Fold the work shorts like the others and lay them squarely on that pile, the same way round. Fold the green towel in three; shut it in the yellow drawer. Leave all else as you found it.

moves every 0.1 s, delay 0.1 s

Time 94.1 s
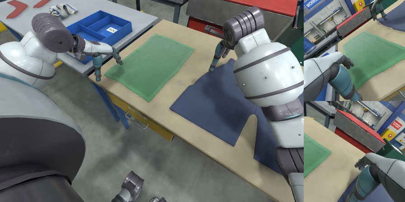C559 R587604372500600500560500580119t521486652i530630654m506630655e610593251 L452604358500600501440501420119t521513652i530370654m506370654e353597274 E537558

hold
E491497
E469491
E436481
E401471
E373462
E355457
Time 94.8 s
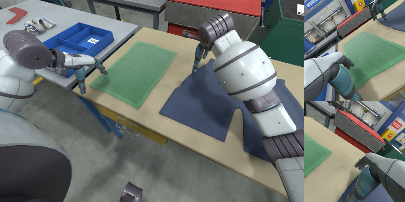C554 R547605388500600500537500593119t521486652i530630654m506630655e601595276 L420606340500600501462501407119t521513652i530370654m506370654e346599233 E522554

E351455
E360458
E383465
E417476
hold
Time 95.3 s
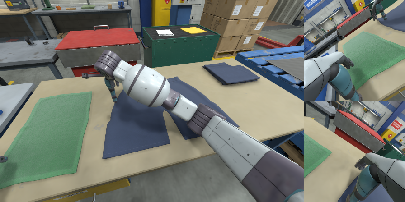C542 R433611376500600500469500595119t521486652i530630654m506630655e546600326 L367611257499600501531501405119t521513652i530370654m506370654e380604128 E481542

hold
hold
hold
hold
hold
hold
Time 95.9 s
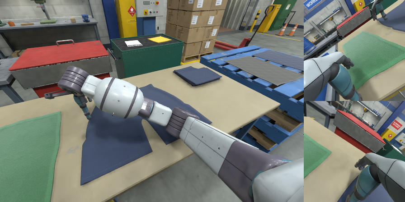C540 R416611367500600500458500591119t521486652i530630654m506630655e534601330 L364612241499600500542501409119t521513652i530370654m506370654e392605114 E475540

R500498500 L500498500
R500492500e494504491 L500493500e499494500
R500483500e489503484 L500485501e499486500
R499476500e487497481 L500478500e499479500
R500471501501500500500e487490483 L500472500501500500500e497477501
R500470500e488488485 L500471500e496477501
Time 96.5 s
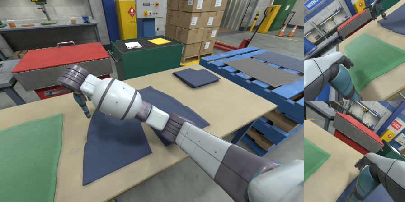C540 R416609369499600501458499591119t521486652i530630654m506630655e529607325 L364611243499600501542501409119t521513652i530370654m506370654e390605116 E475540

R500474500e491486487 L499473501e497478501
R499475500e492483488 L499475500e498478501
R500477500e494482488 L500477500e499479501
R500476499501500500500e494482488 L500477500e499479501
R500478500e495482487 L500478500e500479500
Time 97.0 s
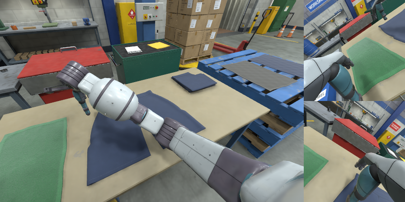C540 R414608372499600501458499591119t521486652i530630654m506630655e523611322 L362610247499600502542502409119t521513652i530370654m506370654e387606120 E475540

R500478500e494481486 L500477500e500478500
R500481499e493482483 L501479500e500478500
R500486499499500500500e493485480 L501484500e502479499
R501496499499500499500e494492480 L500493499499500500500e504484498
R501504499e495500485 L500500499
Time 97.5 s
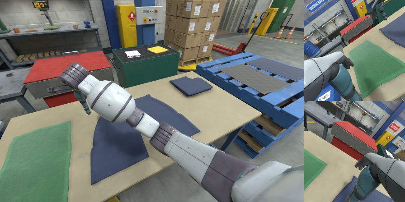C540 R412613377499600501458499591119t521486652i530630654m506630655e517617319 L360615252499600501542501409119t521513652i530370654m506370654e386609125 E475540

R500506499
hold
hold
hold
hold
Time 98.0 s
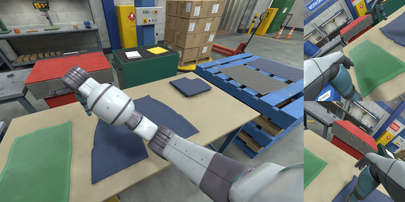C540 R412615377500600501458500591119t521486652i530630654m506630655e517618317 L360616252499600501542501409119t521513652i530370654m506370654e386610125 E475540

B504498492
B512493478
B522487460
B530482445
B535478433
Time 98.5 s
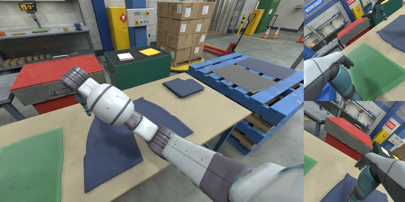C540 R412615377500600501458499591119t521486652i530630654m506630655e517618319 L360616252499600501542501409119t521514652i530370654m506370654e386610126 E475540

L501500503 B538475428
B538475428
B536477432
B531481441
B524486455
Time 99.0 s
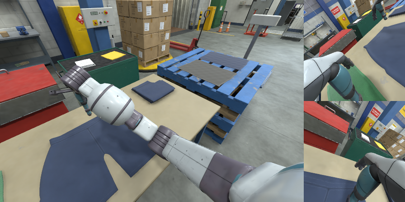C541 R412616377500600500458500591119t521486652i530630654m506630655e517618317 L360616251499600500542500409119t521514652i530370654m506370654e386610124 E475540

B515491472
hold
hold
hold
hold
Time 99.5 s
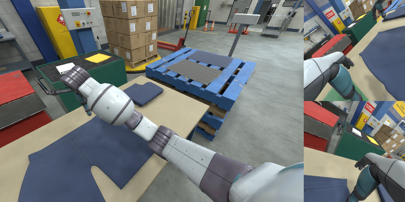C540 R412615377500600501458499591119t521486652i530630654m506630655e517618318 L360615252499600501542501409119t521514652i530370654m506370654e386610126 E475540

hold
hold
hold
hold
hold
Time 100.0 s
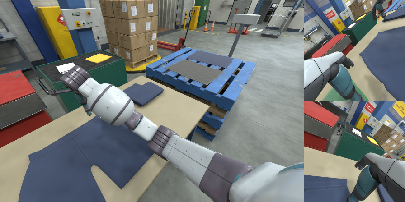C540 R412615377500600501458499591119t521486652i530630654m506630655e517618317 L360615252499600501542501409119t521514652i530370654m506370654e386610125 E475540

hold
hold
E512507
E539522
E573543
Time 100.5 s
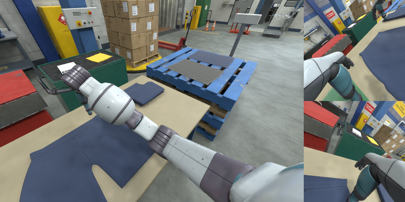C542 R418615381500600501462499592119t521486652i530630654m506630655e520617317 L361615257499600501538501408119t521514652i530370654m506370654e382609130 E477541

E603561
E617570
E611566
E585551
hold
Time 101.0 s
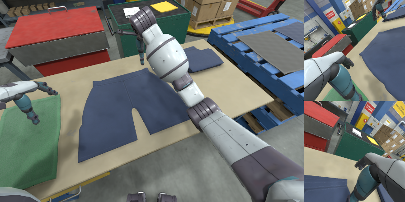C559 R507607407500600501513499599119t521486652i530630654m506630655e564610300 L396608328500600501487501401119t521514652i530370654m506370654e351602207 E507559

hold
hold
hold
hold
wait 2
R499500498t500503501i500497501m500497500e505498500 L500500501t500497501i500503501m500503500
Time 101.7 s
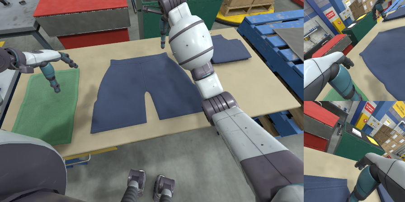C562 R522606407501600501521499598119t521486652i530630654m506630655e570609296 L405607338500600501479501402119t521514652i530370654m506370654e350601221 E512562

R498500496500499500500t500506501i500494501m500493500e510497500 L501500502500501500500t500494501i500506501m500507500
R497500492500497500500t500509501i500491501m500490500e518495500 L502500505500502500500t500491501i500509501m500510500
R496501488500495500500t500511501i500490500m500489500e523495499 L503501508500504500500t500490500i500510500m500511500
R493501481500492500500t500511500i500490500m500489500e527495497 L504501512500505500500t500489500i500510500m500511500
R490501476500491501500t500511500i500490500m500489500e529495495 L505501515500506500500t500489500i500510500m500511500
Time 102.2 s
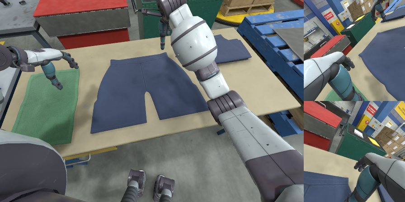C562 R519607402501600501514499599097t522499654i530616655m506617654e579607295 L406607341500600501474501403097t522501653i530384655m506383654e348599224 E512562

R487501471500489501500t500510500i500489500m500489500e534492495 L506502518500507500500t500489500i500511500m500511500
R485501467499487501500t500510500i500489500m500489500e536489495 L507502521500508500500t500489500i500511500m500511500
R484503462499485501500t500511500i500489500m500489500e529495492 L507503523500510500500t500489500i500511500m500511500
R482503459499484501500t500510500i500490500m500489500e519504487 L509502525500511499500t500489500i500510500m500511500
R479504456499483501500t500509500i500490500m500490500e512511485 L509503526500511499500t500490500i500510500m500510500
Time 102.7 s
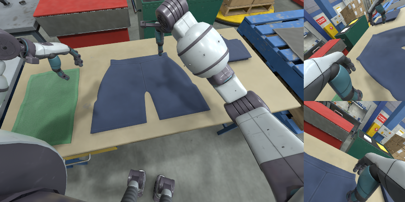C562 R512608384501600501492499600064t522515653i530600655m506600655e593605291 L409608351500600500460500409064t522485653i530400655m506400655e344593235 E512562

R478502455499482501500t500508500i500495500m500495500e509510486 L510503527500511499500t500493500i500505500m500505500
R478505454499482500500t500502500i500496500m500496500e508511486 L510504527501512500500t500498500i500504500m500503500
R478504455499482500500t500502500e507509488 L510504527501512500500t500498500
R476505455499482501500i500497500 L511505526500511499500t500496499i500505499m500503499
R476505457499482501500t500508499i500494499m500497499 L511505526500511499500t499500500i500501500m500501500
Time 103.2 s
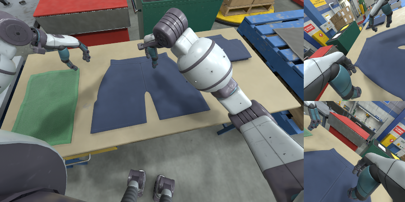C562 R501610362501600501462499592051t522521654i530593655m506593654e597610285 L414610365500600500442500418050t522477653i530408655m506407654e342585251 E512562

R475506457499482501500t500501500i500500499m499500500 L511506525501511499500t500499500
R474507458499481500500i500502500m500501500 L511507524501512500500t500501500i500498500
R473507458499481500500 L511507522500511500500
R472507460499482501500t500499500 L511507522500511499500
R471508461499482501500 L511509521500511499500
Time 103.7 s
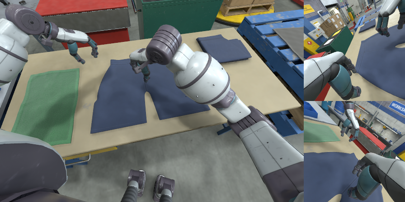C562 R488614341501600501435500576050t521523653i530593655m506593654e597614281 L420614377500600499427499431049t521477653i530407654m506407654e346583265 E512562

R469510462499482501500 L511510520501511499500
R468510464499482500500 L511510519501510500500
R467511464499482500500 L512512518500510500500
R467512465499482501500 L513512517500510500500
R466513467499482501500e485505502 L513513516501511500500
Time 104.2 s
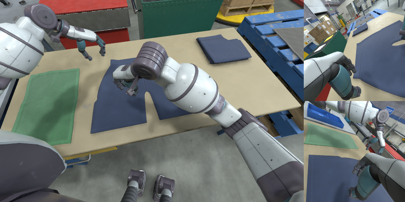C562 R472619322501600500415500552050t522523653i530593655m506593654e591618280 L426619386500600499416500446049t521477653i530407654m506407654e354590277 E512562

R465514468500482501500e483504504 L512513514501510500500
R464514469500482500500 L512513514500510500500
R464515469499482500500 L512515513500510500500
R463514470499483501500 L512515512501510500500
R463515472499483501500 L511516511501509500500
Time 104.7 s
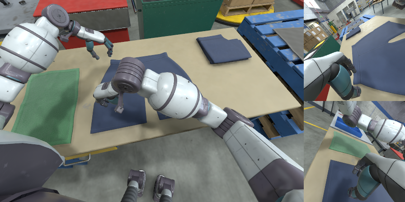C562 R454626307501600500403501524050t522523653i530593655m506593654e580619283 L432626393500600500408500462049t521477653i530407654m506407654e363595286 E512562

R465515473500484501500 L511514510500508500500
R467513476500485501500 L511513509500508500500
R470513478500487501500 L510513509500507500500
R474511481499488500500 L509512508500506500500
R477509483499490500500 L508510506500505500500
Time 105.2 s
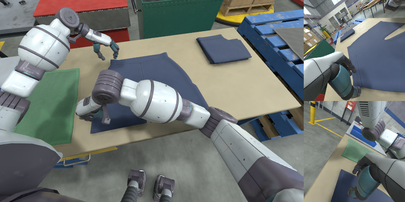C562 R437633295501600500400501498050t522523653i530593655m506593654e567621285 L437633398500600500403500474049t521477653i530407654m506407654e371598293 E512562

R482507487500492501500 L506507504501505500500
R486506490500494501500 L504506503500504500500
R491504493500496501500 L503503502500502500500
R495502496500497500500 L502502502
hold
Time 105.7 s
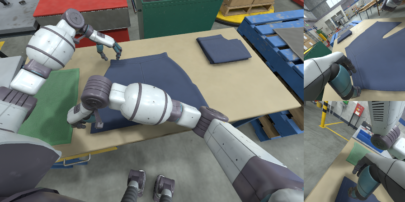C562 R431636290500600500401500488050t522523653i530593655m506593654e561621286 L439636399500600500402500480049t521477653i530407654m506407654e374599296 E512562

hold
R500500500
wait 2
R500502500 L499502500
R500504500 L499504500
R500508500 L500508500
R500510500 L500510500
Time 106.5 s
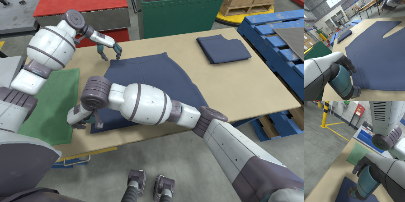C562 R431637290500600500401500488050t522523653i530593655m506593654e561621285 L439637399500600500402500480049t521477653i530407654m506407654e374600295 E512562

R500513500 L500513499
R500513500 L499513500
R500513500 L499513500
R500512500 L499512500
R500509500 L500509500
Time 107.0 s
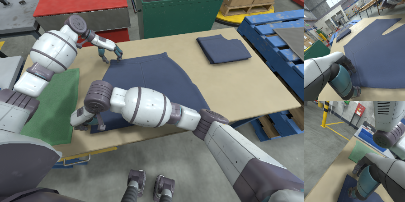C562 R431643290500600500401500488050t522523653i530593655m506593654e563623283 L438643399500600500402500480049t521477653i530407654m506407654e375602294 E512562

R500506500 L500506500
hold
hold
hold
R500502500 L500502500m500499500
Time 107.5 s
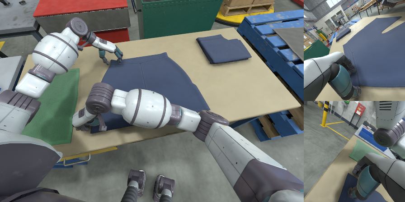C562 R431645290500600500401500488050t521523653i530593655m506593654e563624283 L438645399500600500402500480049t521477653i530407654m506407654e375602294 E512562

R500503500 L500503500
L500503500
hold
hold
Li501499501m499499501
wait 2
R501503501t500504500i500496500m500497500 L501503500t500497500i500503500m500502500
R502503501t500505500i500495500m500495500 L502503501t500496501i500506500m500505500
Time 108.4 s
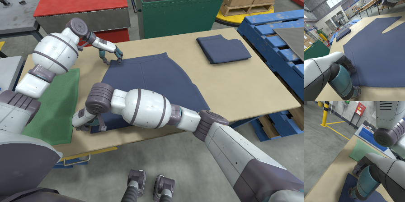C562 R431645290501600500401501488049t521523653i530593655m506593654e563624283 L438645400500600500402500479048t521477653i530408655m505408654e375602294 E512562

R503502501t500505500i500495500 L503503501i500506500
R503502501t500505500i500495500m500495500 L503503501t500496500i500506499m500505500
R503503501t500504500i500495500m500495500 L502503501t500495500i500506500m500505500
R503503501t500504500i500495500m500495500 L502503501t500495500i500506500
R503503501t500504500i500495500m500495500 L502502500t500496500m500504500
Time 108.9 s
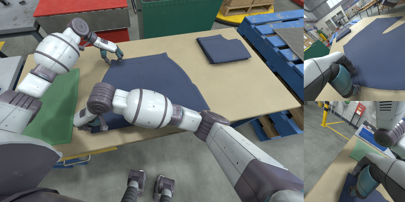C562 R432645290501600500401501488035t521529653i530584655m506585654e564624283 L440645400501600500402501480034t522470653i530416655m506415654e376603295 E512562

R503502501t500504500i500495500m500495500 L502503500t499495500i500506500m500504501
R503502501t500504500i500494500m500495500 L502503501t499495500i500506500m500504501
R503503501t500504500i500494500m500495500 L502503501t499495500i500506500m500505500
R503502501t500504500i500494500m500495500 L502503501t500495500i500507500m500506500
R503502501t500504500i500494500m500495500 L502503501t500494500i500507500m500505500
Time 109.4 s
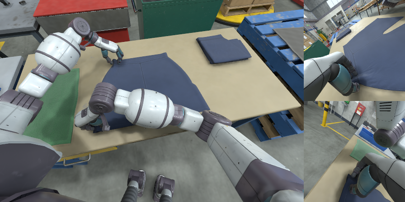C562 R434645290501600500401501488022t521534653i530576655m506578655e566624282 L441645400500600500402500479022t521465654i530423655m506422655e377603295 E512562

R503502502t500504500i500494500m500495500 L502503501t500494499i500507499m500505500
R503502502t500505500i500494500m500495500 L502503501t500494500i500508499m500506500
R504502501t500505500i500493499m500495500 L502503501t499494500i500508499m500505500
R504503501t500505500i500492499m500495500 L502503501m500505500
R504503501t501506500i500493500m500495500 L503503501t499494500i500507500m500505500
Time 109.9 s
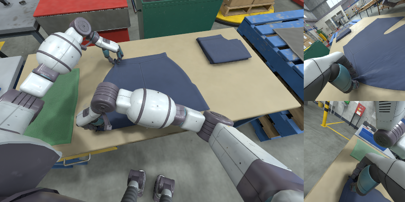C562 R435645291500600500401500488009t520539653i530568655m506571655e567624282 L443645400500600500402500480007t522458654i530432655m506430655e378603296 E512562

R503503501t501506500i500494500m500495500 L503503501t500493499i500507499m500505500
Rt501506500i500494499m500494500 Lt500496499i500507499m500505500
Rt501507500m500494500 Li500503499m500506499
R501503501t501505499m500494499 Lt500493498m500501499
Rt501509498i500494498m500497499 Lt501481494i499510496m500504497
